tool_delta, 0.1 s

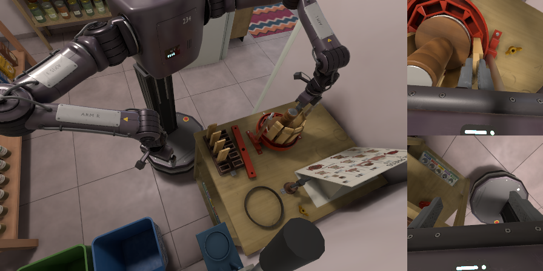R -130 741 288, 0 100 0, -93 0 36, 110. L 488 682 534, 0 100 0, 77 0 64, 8. Base. Camera 1618, 6 87 48, 100 -6 0

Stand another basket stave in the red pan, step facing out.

R500500500 L500500505501500500492 B500500500
